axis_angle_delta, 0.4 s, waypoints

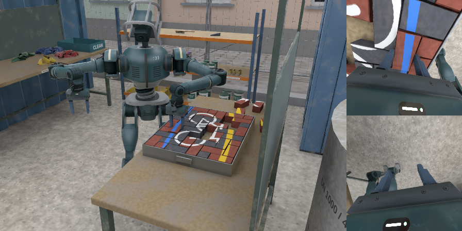R 408 -360 170, -1 0 -100, 0 -100 0, 68. L 459 152 80, 0 0 -100, -49 -87 0, 52. Base. Camera 1922 -5 811, -91 9 -41, 10 100 0

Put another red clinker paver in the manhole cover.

right position: 0.0 0.0 0.0
left position: 0.0 -0.1 0.0; rotation: -0.30 -0.96 -0.03 0.1; gripper: 4.1
base: 0.0 0.0 0.0
